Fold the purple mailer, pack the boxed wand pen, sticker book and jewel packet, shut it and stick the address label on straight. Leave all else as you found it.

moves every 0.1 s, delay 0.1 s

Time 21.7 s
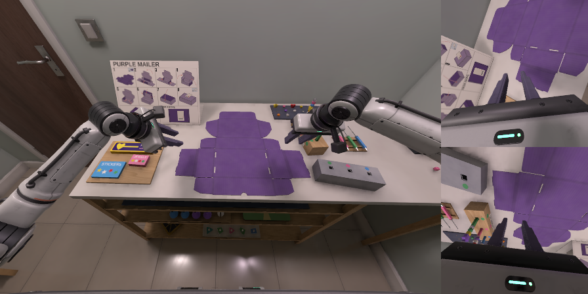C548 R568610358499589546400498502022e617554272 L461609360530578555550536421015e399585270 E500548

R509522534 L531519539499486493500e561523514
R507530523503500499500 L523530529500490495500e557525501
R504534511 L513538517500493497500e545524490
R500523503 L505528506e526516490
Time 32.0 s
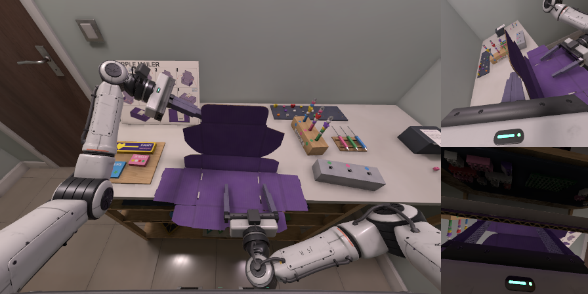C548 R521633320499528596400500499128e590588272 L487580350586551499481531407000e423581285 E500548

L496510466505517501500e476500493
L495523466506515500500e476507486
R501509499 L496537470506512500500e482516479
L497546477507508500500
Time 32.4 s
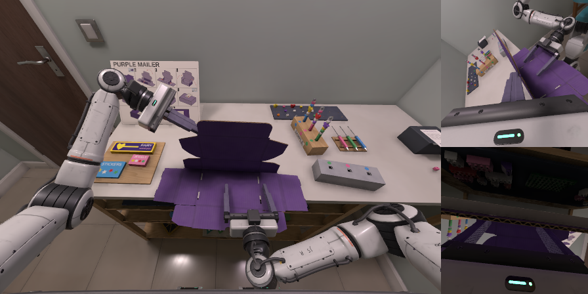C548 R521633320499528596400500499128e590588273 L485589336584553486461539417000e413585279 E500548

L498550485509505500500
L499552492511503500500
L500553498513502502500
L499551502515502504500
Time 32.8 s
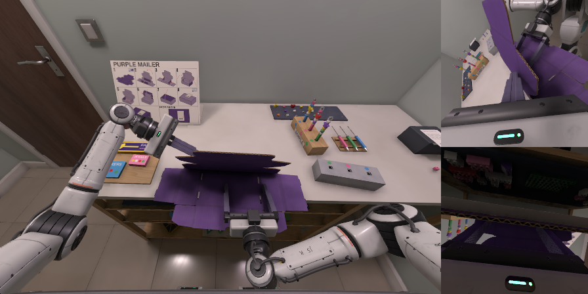C548 R521633321499528596400500499128e590588273 L485611331583555490456552427000e411594268 E500548

L499543506516502506500
L499535507516503508500
L499523503514506509500
L499513498513509509500
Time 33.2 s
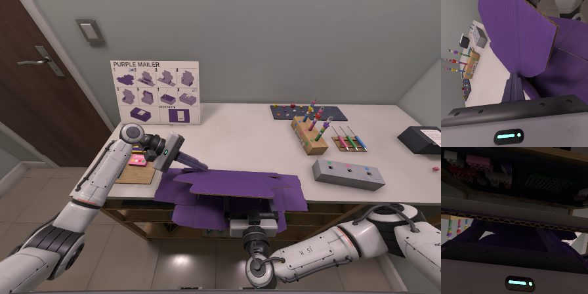C548 R521633321499528596400500499128e590588273 L485625333577564499447563443000e411597264 E500548

L498509494510509508500
L497509492508508506500
L496508490507508505500
L496509489505508505500
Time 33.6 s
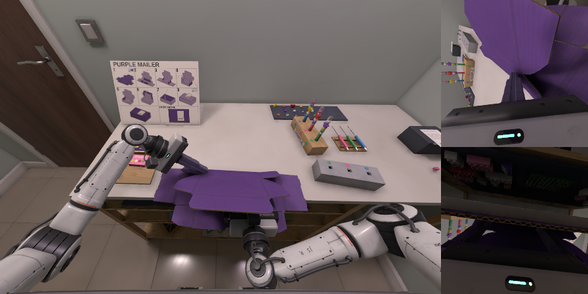C548 R521633321499528596400500499128e590588273 L484626331572570501436566460000e409596263 E500548

L496513492502505504500
L496518495
L496521496
L496522497
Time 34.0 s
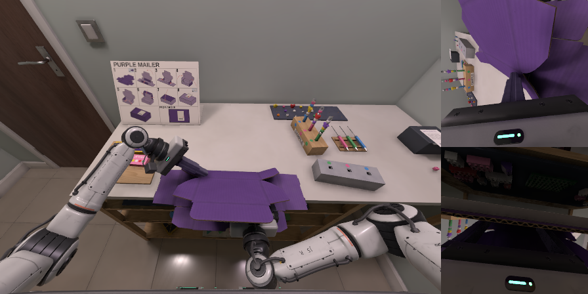C548 R521633321499528596400500499128e590588273 L484627330571570501434567465000e408597262 E500548

L496521498
hold
hold
hold
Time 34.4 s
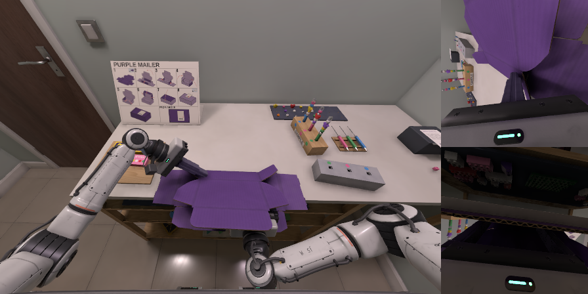C548 R521633321499528596400500499128e590588273 L484629330571570500435567465000e408597262 E500548

L497515497499500504500
hold
hold
hold
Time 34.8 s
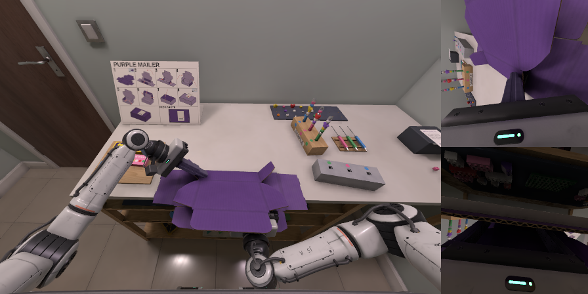C548 R521633321499528596400500499128e590588273 L484629330571570501434567465000e408597262 E500548

hold
hold
hold
hold
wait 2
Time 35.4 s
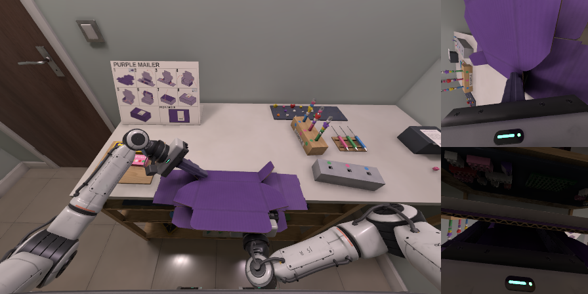C548 R521633321499528596400500499128e590588273 L484629330571571501434567465000e408597262 E500548

hold
hold
hold
hold
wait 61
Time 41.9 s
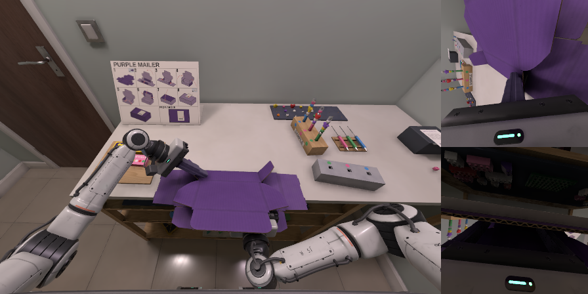C548 R521633321499528596400500499128e590588273 L484629330571571501434566465000e408597262 E500548

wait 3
L498504498
L498495498498500502500
L498493499495498500500
L498493502493494498500
L499494504492493497500
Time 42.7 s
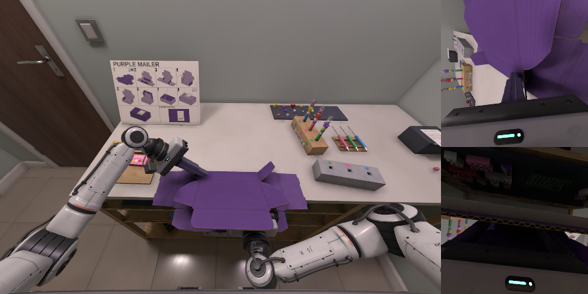C548 R521633320499528596400500499128e590588273 L484627329571571500435565461000e408597262 E500548

L500494505491493496500
L501492508490492494500
R501509499495500500500 L501490512489492492500
R501510499489500500500 L501491515490495494500
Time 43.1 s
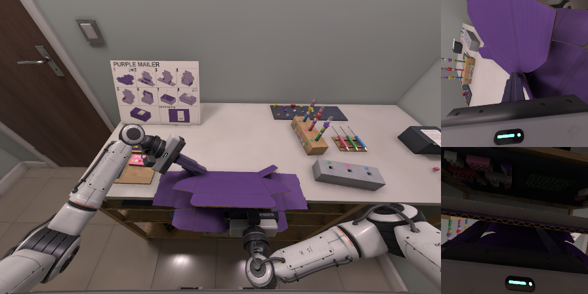C548 R521633320499528596400500499128e590588273 L484624332576565499445563445000e410596264 E500548

R502511498482501500500 L500493517491499497500
R502511498478501500500e508488507 L501496517492501499500
R502511499477500500500e508485509 L501499517493502500500
R501511499478500500500 L500502515494501500500
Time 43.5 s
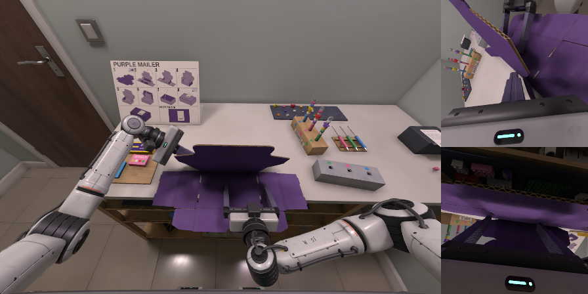C548 R521633321500548588400500501128e593583276 L484621339579561492449558436000e415591274 E500548

R502512499479500500500 L500503514496501500500
R501512498478500500500 L500504512498500501500
R502512499478500500500 L499504511500500501500
R502512498479499500500e505485508 L495504511505504502500
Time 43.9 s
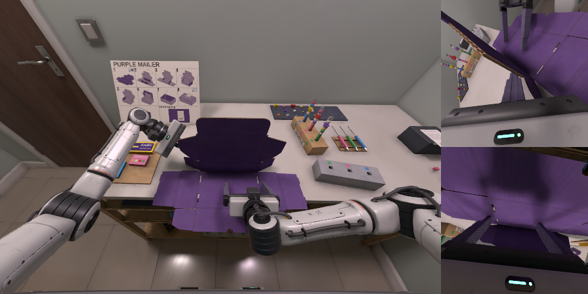C548 R521633322501571570400500501128e595577279 L484622344579560487448554434000e418586280 E500548

R502512498479499500500 L491503512510509503500
R502512498479499500500 L489503513512510504500
R502512498479499500500 L489504512512510504500
R502512498480499500500 L489503511512511504500
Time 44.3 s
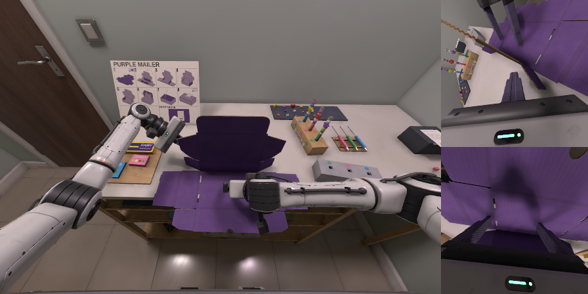C548 R521634322500588547400500501128e595571283 L480623349575565487438560449000e419581285 E500548

R502512498480499500500 L489504510512511504500
R503512498480499500500 L490505508512510504500
R502512498482499500500 L490506505512510504500
R502511497489500500500 L490506503512511504500
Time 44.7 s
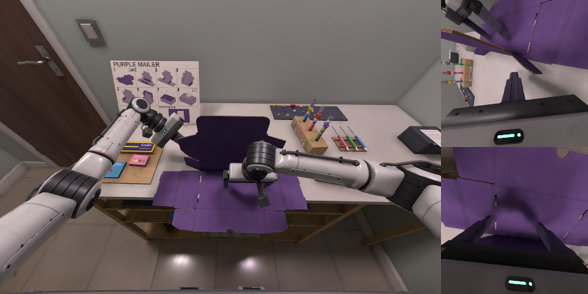C548 R521635322500598520400500501128e592568287 L475624353569572487428564471000e419578287 E500548

L491507502512511504500
R502510497499500500500 L491507502512510504500
L491507501511509504500
L494505501507506502500
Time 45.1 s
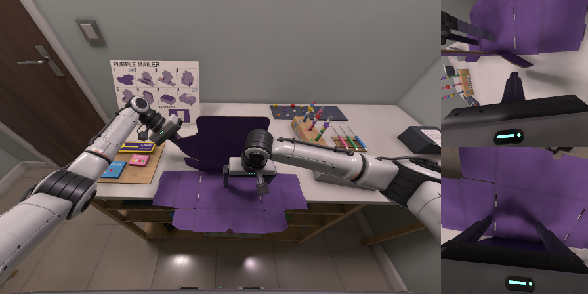C548 R521635322500599515400500501128e591568287 L471627353562578491422562495000e416578285 E500548

hold
hold
hold
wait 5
L491499485502499500500
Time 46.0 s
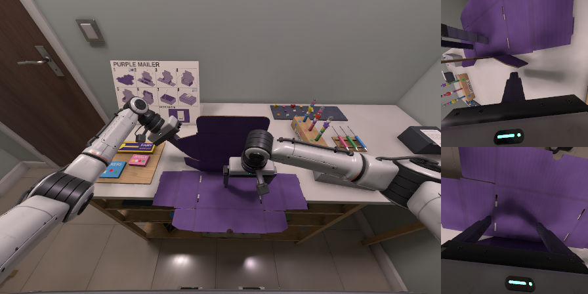C548 R521635322500599515400500501128e591568287 L470628353561579492421562500000e416579285 E500548

L481498469505497501500
L481499463507496501500
L490501466507495500500
L499504467507495500500
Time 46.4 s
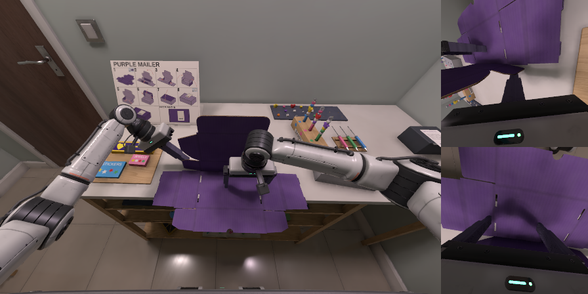C548 R521635322500599515400500501128e592568287 L464627341560580502420560502000e401589267 E500548

L507505468507494500500
L516506471507495501500
R502510499 L527509471505497502500
L536512477503498505500
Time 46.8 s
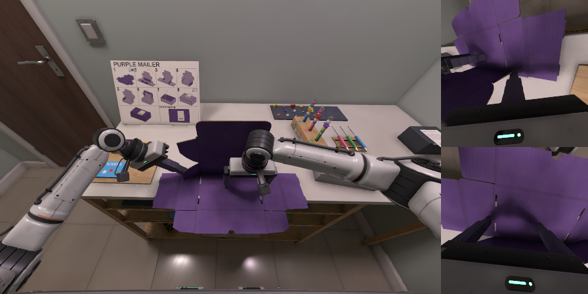C548 R521635322500599514400500499128e592568287 L467628329558579518419559502000e396595252 E500548

L537511488504497508500
L535506498505497508500
L532503506505498508500
L528502514504498507500
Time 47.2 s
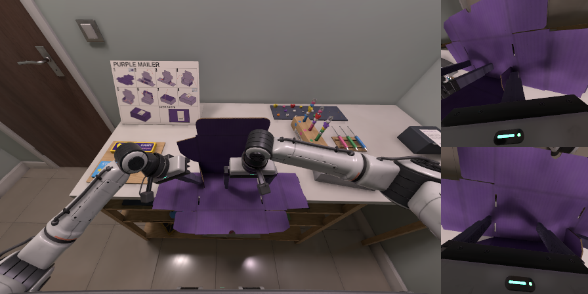C548 R521635322500599514400500499128e592568287 L482631325548584526413549502000e405599254 E500548

L525502521503498506500
L518501519502499504500
L509501512502500502500
L503501506
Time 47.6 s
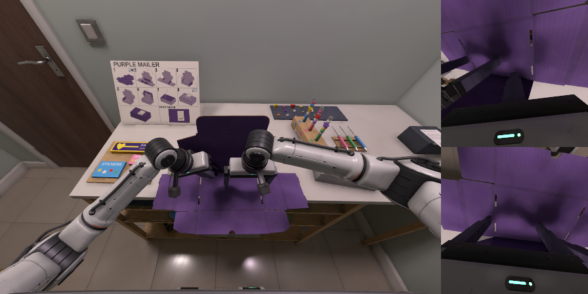C548 R521635322500599514400500499128e592568287 L491631332540586531409542502000e414599262 E500548

L500501503500500500500
hold
L500501501
L502500498
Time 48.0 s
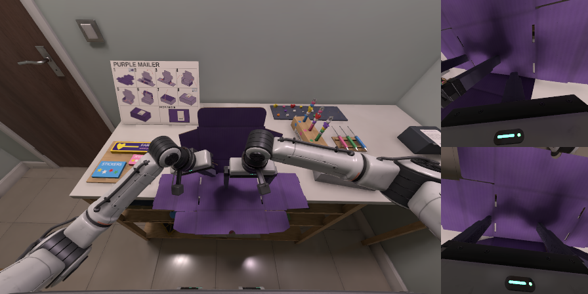C548 R521635322500599514400500499128e592568287 L491631332540586531409542502000e414599262 E500548

L504499493
L507500484
L509500476
L503496467
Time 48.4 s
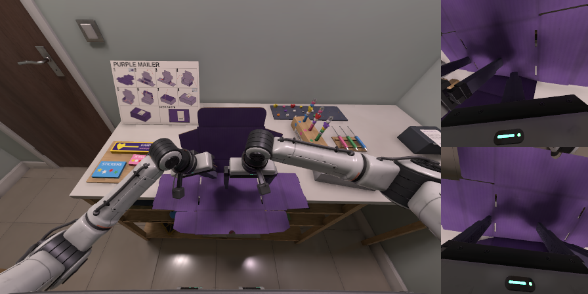C548 R521635322500599514400500499128e592568287 L493631327540586531409542502000e414601259 E500548

L493490461
L488490460499503496500
L488494463499508491500
L489498467499511489500
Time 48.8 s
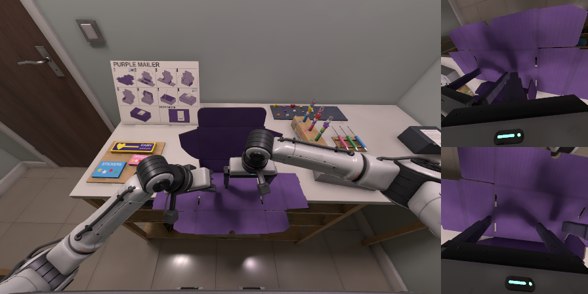C548 R521635322500599514400500499128e592568287 L491627310545584530411545505000e404602248 E500548

L491500470499512488500
R501503500e501498501 L492501471499512487500
R501495500500503500500 L492500472499512487500
R491492500 L492500471499512487500
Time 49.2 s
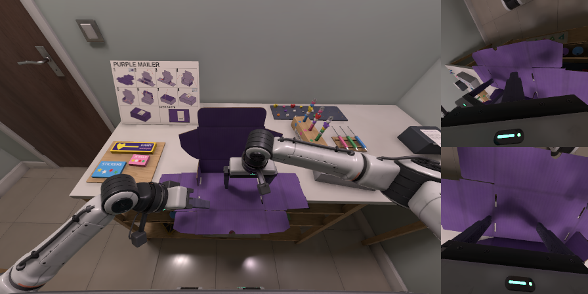C548 R521635321500599514400500500128e592567287 L487626296564575520423561519000e389595232 E500548

R476494500 L492500470500511487500
R476502500 L493507467504509489500
R488508500 L496514463509507491500
R498512500 L499512471509504495500
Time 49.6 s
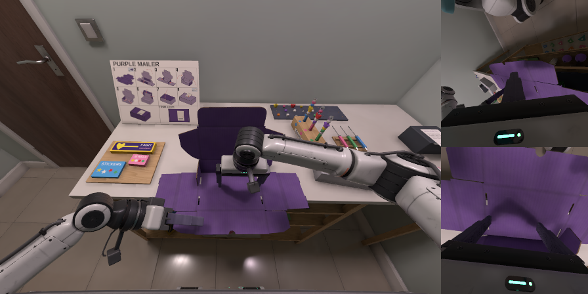C548 R514634321501599514400500502128e585568290 L484628283578561512439572532000e379585217 E500548

R500514500 L500506487
R500516500
hold
hold
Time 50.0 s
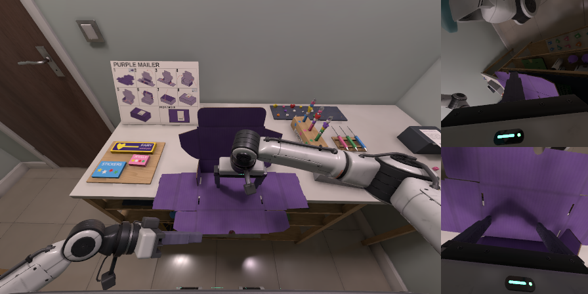C548 R513635322500599514400500502128e585569290 L483630278580558514441571538000e378584214 E500548

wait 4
L500500502
hold
hold
L506510498505499499500
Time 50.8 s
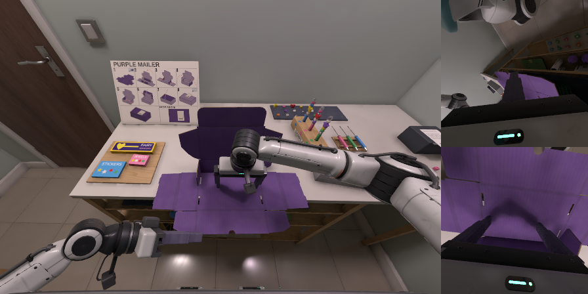C548 R513635322500599514400500502128e585569290 L483630278580559514441571538000e378584215 E500548

L512521495510497498500
L514529496508497499500
L513531502504499500500
L513524509505498501500
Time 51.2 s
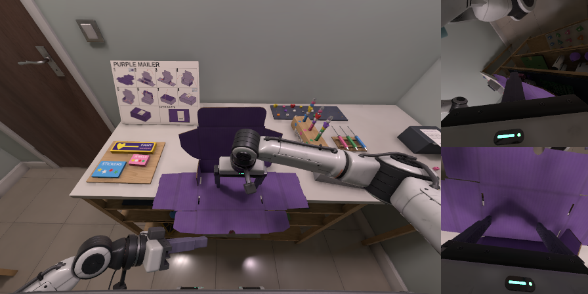C548 R513635322500599514400500502128e585569290 L488640276580555522441568544000e384589209 E500548

L512511514507497501500
L505492512503496501500
L497476510497495500500
L493469510493494498500
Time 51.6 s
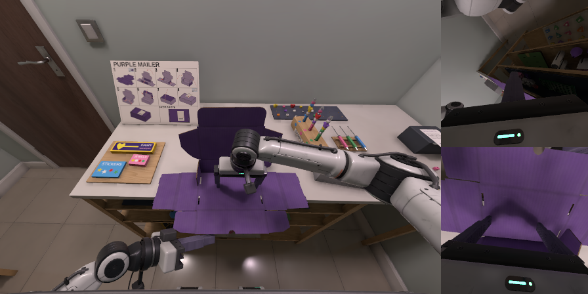C548 R513635322500599514400500502128e585569290 L492641280579555529439565545000e388592207 E500548

L492469514492493498500
R501516499 L493474518491492498500
L495480522489491498500
L496484525488490498500
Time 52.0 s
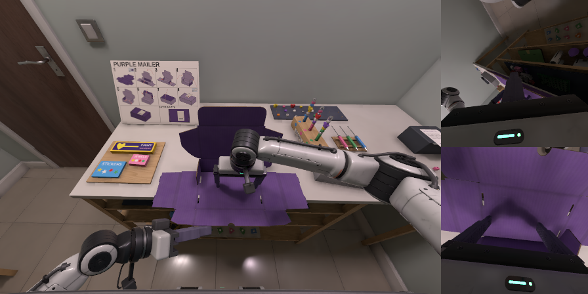C548 R513635323500599515400500503128e584569290 L489629285577556529437572529000e389594209 E500548

L496485526487490498500
L498487525487493499500
L498490525488496501500
L498492526489499502500
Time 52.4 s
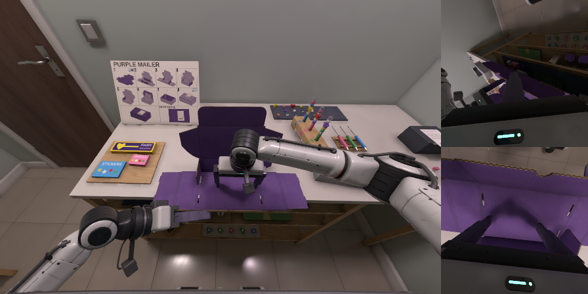C548 R513635323500599515400500503128e584569290 L489624294575561527435576508000e393599220 E500548

L499494527489502503500
L500495530488507505500
L499496533489510506500
L499503535492508505500
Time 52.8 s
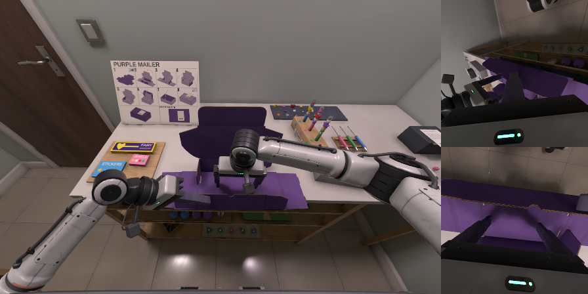C548 R513635323500599515400500503128e584569290 L488621304572569510431573499000e398599245 E500548

L499512533495505504500
L499515521
L499514512500499501500
L498512508
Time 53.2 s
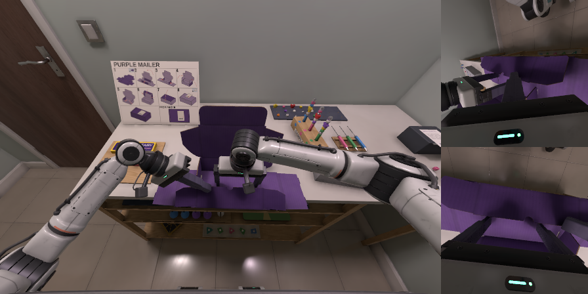C548 R513635323501599515400500504128e584569291 L488624313570571499429570500000e402598254 E500548

L498511506
hold
L498509505500499502500
hold
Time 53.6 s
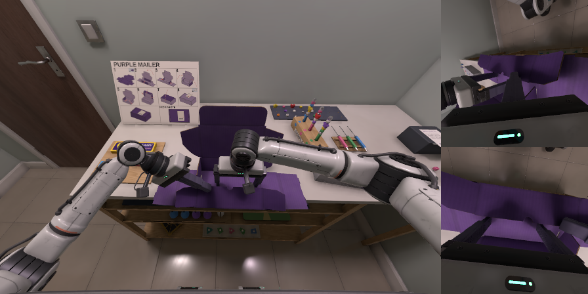C548 R513635323501599515400500504128e584569291 L488625314570571500429570500000e402598254 E500548

hold
hold
hold
hold
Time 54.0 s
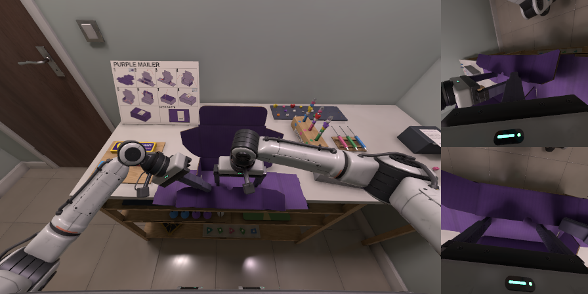C548 R513635323501599515400500504128e584569291 L488625314570571500429570500000e402598254 E500548

hold
hold
hold
hold
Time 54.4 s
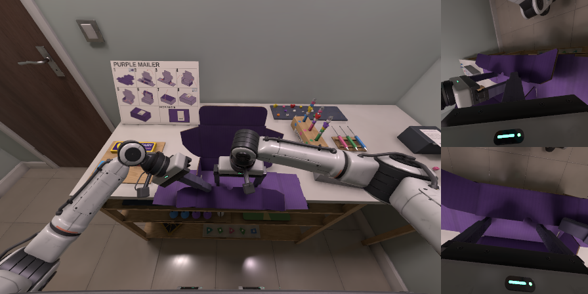C548 R513635323501599515400500504128e584569290 L488625314570571500429570500000e402598254 E500548

L498506503
hold
hold
hold
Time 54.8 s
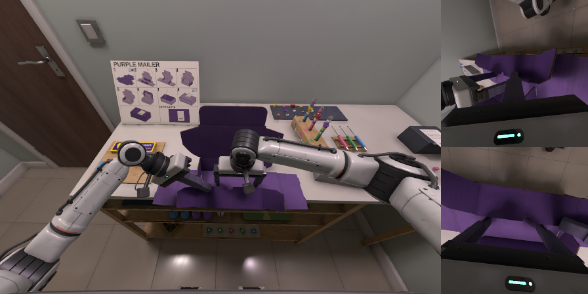C548 R513635323501599515400500504128e584569290 L488625314570571500429570500000e402598254 E500548

hold
hold
hold
R504495497498498501500
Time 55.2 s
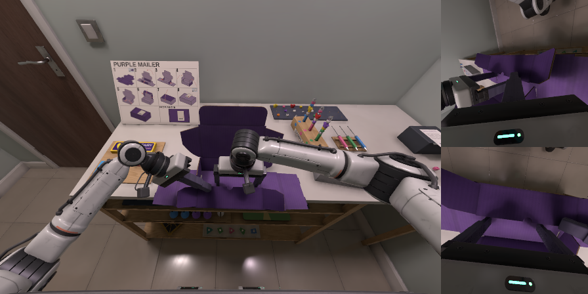C548 R513635323501599515400500504128e584569290 L488625314570571500429570500000e402598254 E500548

R510475498498498502460
R523467502499498507460e534483491
R537475500497498511460e551484478
R545484501496499513500e556487468
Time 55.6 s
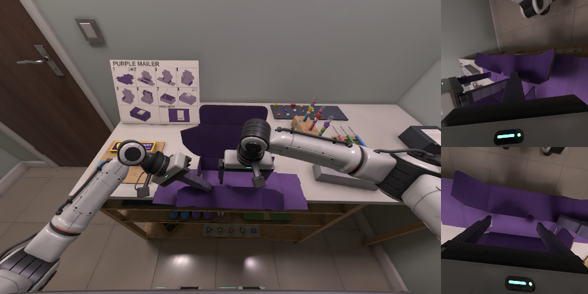C548 R520626322494599512400494501123e598564285 L488625314570571501429570500000e402598253 E500548

R547488501496499513460
R547490501496498513460
R547490501495498513460
R547491503495499513460
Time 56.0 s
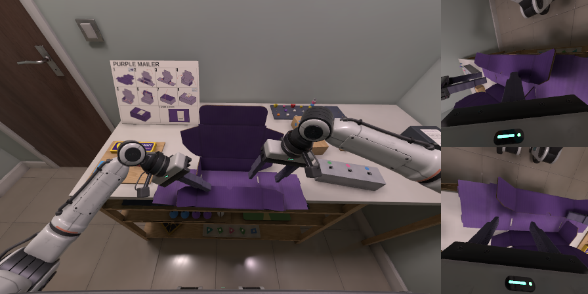C548 R541620322474596506404474500088e618558268 L488625314570572501428570500000e402598253 E500548

R545491507496499513460
R534496522496499512500
R520502537496499511500
R509506547497499509460
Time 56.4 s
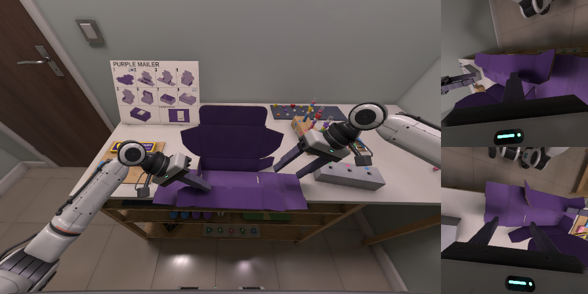C548 R557617329455589500411455501070e622558264 L488625314570572501428570500000e402598253 E500548

R503507550498499508460
R492512544498499508460
R479517536498499507460
R465521522499500506466e469509524
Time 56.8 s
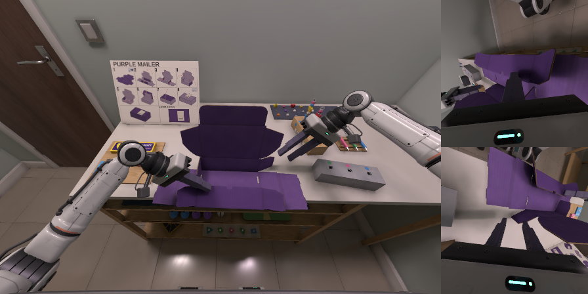C548 R557621348443582495418443502023e607562279 L488625314570572501428570500000e402598253 E500548

R460521507500500504500
R483514486503502501500
R510504469506505500500
R517498462507506499500
